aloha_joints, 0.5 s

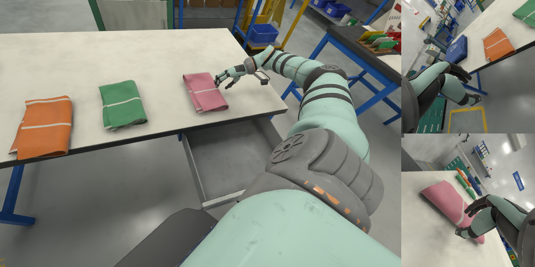R joints 28 83 -39 52 -45 90 39, 454 -548 840, 27 28 -92, 42 83 38, 39, tips 12 13 105, 18 65 105, 3 65 105. L joints 51 74 -18 139 104 -118 105, 431 239 1003, 0 0 -100, -100 0 0, 40, tips 13 -13 104, 18 -65 105, 3 -66 105. Torso joints 199. Base. Head -43 49. Camera 141 -54 1307, 34 -45 -83, -67 -73 12
[0.893, 1.295, -0.321, 2.428, 1.822, -2.067, 1.832, 0.50, 0.013, -0.013, 0.104, 0.018, -0.065, 0.105, 0.003, -0.066, 0.105, 0.490, 1.455, -0.683, 0.906, -0.778, 1.570, 0.689, 0.49, 0.012, 0.013, 0.105, 0.018, 0.065, 0.105, 0.003, 0.065, 0.105, 0.199, 0.000, 0.000, 0.000, -0.751, 0.851]

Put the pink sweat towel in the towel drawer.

[0.892, 1.294, -0.321, 2.427, 1.822, -2.067, 1.831, 0.50, 0.013, -0.013, 0.105, 0.018, -0.066, 0.106, 0.003, -0.066, 0.105, 0.503, 1.448, -0.691, 0.906, -0.792, 1.564, 0.691, 0.49, 0.012, 0.013, 0.105, 0.018, 0.065, 0.105, 0.004, 0.065, 0.105, 0.199, 0.000, 0.000, 0.000, -0.749, 0.851]
